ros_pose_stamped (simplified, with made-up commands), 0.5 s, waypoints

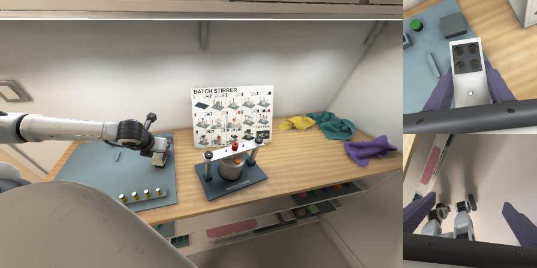R 361 -280 1129, 0 0 -100, -43 -90 0, 128. L 394 423 903, 46 22 -86, 42 -91 0, 50. Base. Head 33 40. Camera 142 47 1363, 64 42 -64, 54 -84 0
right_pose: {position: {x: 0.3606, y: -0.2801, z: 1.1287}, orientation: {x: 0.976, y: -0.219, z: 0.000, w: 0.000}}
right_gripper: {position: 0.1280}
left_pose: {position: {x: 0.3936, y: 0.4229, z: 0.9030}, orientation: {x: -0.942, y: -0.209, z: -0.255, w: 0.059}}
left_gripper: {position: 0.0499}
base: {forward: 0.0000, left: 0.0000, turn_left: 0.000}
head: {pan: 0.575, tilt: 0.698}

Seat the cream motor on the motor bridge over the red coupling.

right_pose: {position: {x: 0.3604, y: -0.2803, z: 1.1288}, orientation: {x: 0.976, y: -0.219, z: 0.000, w: 0.000}}
left_pose: {position: {x: 0.4316, y: 0.3501, z: 0.9854}, orientation: {x: -0.963, y: -0.063, z: -0.260, w: 0.019}}
left_gripper: {position: 0.0397}
